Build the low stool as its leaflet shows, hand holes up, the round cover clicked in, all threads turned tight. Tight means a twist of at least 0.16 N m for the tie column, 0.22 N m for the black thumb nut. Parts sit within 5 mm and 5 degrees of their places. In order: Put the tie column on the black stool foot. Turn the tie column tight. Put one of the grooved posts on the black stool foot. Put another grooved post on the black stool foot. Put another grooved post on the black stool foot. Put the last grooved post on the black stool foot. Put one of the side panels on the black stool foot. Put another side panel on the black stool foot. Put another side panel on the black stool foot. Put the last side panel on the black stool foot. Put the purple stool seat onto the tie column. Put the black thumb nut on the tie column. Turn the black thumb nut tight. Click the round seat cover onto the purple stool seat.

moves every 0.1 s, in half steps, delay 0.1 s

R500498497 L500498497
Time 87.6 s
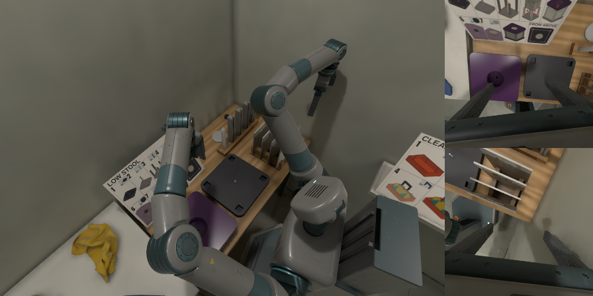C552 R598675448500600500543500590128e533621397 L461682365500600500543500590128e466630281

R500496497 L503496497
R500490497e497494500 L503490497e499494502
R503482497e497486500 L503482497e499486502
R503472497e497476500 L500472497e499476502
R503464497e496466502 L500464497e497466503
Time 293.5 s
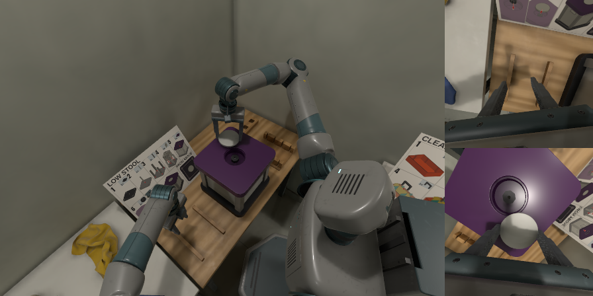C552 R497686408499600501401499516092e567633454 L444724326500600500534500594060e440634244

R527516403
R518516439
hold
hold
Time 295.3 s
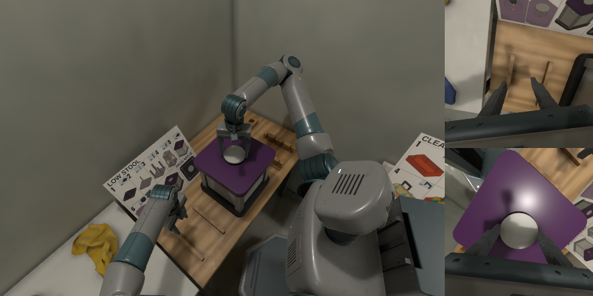C552 R502689390500600500401500516092e560628452 L444724326500600500534500594060e440634244

R502514496e498500501
R503516497
hold
hold
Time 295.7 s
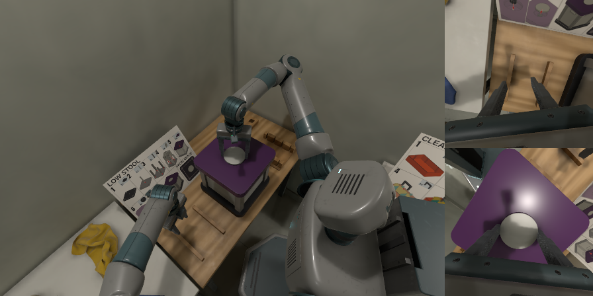C552 R502691389500600500401500516092e560628452 L444724326500600500534500594060e440633244

R500502497
R500500497
hold
hold
R500498497500500500515
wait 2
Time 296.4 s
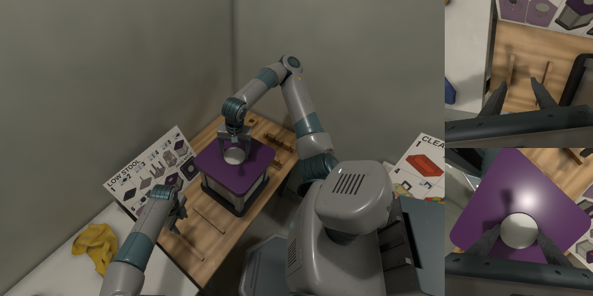C552 R502692389500600500401500516092e560629452 L444724326500600500534500594060e440633244

hold
hold
hold
R502494496
R502486496
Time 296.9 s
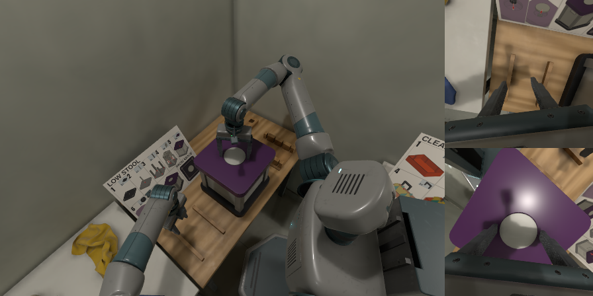C552 R502692389500600500401500516107e560629452 L444724326500600500534500594060e440633244

R502484496
hold
R502492499
R502496499
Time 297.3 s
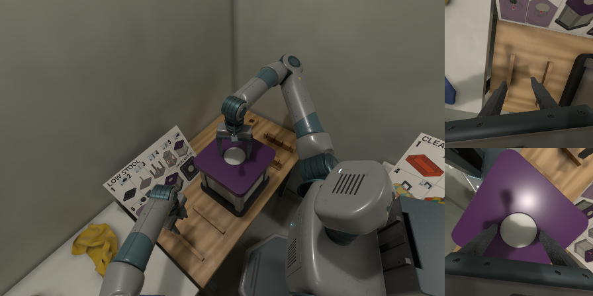C552 R502690389500600500401500516107e560628451 L444724326500600500534500594060e440633244

hold
hold
R503498497500500500460
R503498497500500500460
R502498499500500500460
